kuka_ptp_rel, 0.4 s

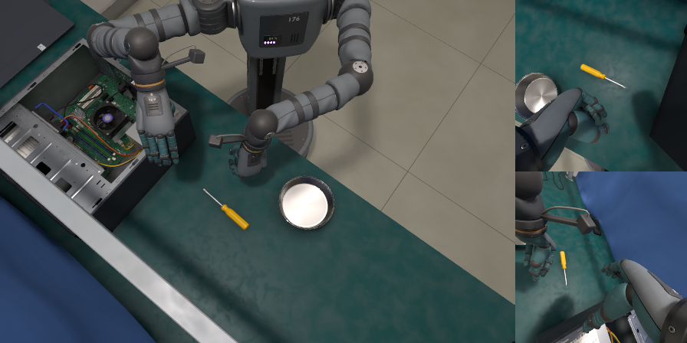R joints 96 76 -54 113 -94 98 -146, 403 -305 238, 0 0 -100, 100 0 0, 96, tips 15 -12 123, 21 106 124, 4 106 125, -13 107 122, -28 104 102. L joints 97 -7 -86 62 -83 84 -97, 413 -169 107, -56 -31 -77, -80 -6 60, 11, tips 15 -34 124, 21 -60 125, 4 -60 125, -12 -60 122, -28 -62 109. Torso joints 564. Camera 807 -176 1034, -35 7 -93, 13 99 2

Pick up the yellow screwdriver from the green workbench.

L: PTP_REL {A1 -0.58, A2 -2.23, A3 -1.98, A4 -4.35, A5 -5.72, A6 -5.82, A7 -16.30}
L: GRIP(44.9)
L: SET_thumb({thumb_x 0.0, thumb_y 16.4, thumb_z 0.0})
L: SET_index({index_x 0.0, index_y -16.6, index_z -0.1})
L: SET_middle({middle_x 0.0, middle_y -17.5, middle_z -0.1})
L: SET_ring({ring_x 0.0, ring_y -17.7, ring_z 0.0})
L: SET_little({little_x -0.1, little_y -17.9, little_z 0.1})
